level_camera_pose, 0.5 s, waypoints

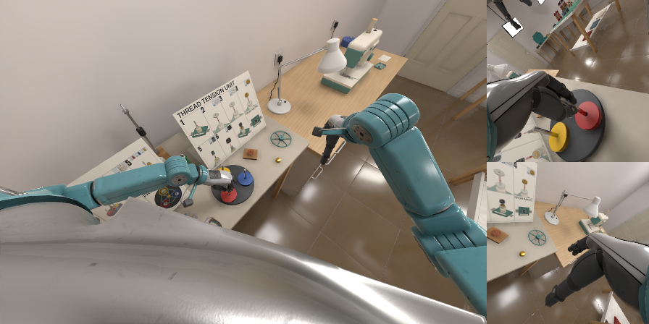R 247 388 308, 0 100 0, 30 0 95, 96, tips 15 -12 123, 21 106 124, 4 106 125. L -66 592 253, 11 99 4, -95 12 -30, 0, tips 15 -39 124, 24 -55 125, 6 -53 125. Base. Head 17 58. Camera 1531, 0 84 54, 100 0 0
R562597327500600500530500595096t500500500i500500500m500500500 L484648313511599504405512470000t500500500i500500500m500500500 B500500500 E500500

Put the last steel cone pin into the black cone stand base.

L484650314511599504405512470000t500494498i499503499m500502499
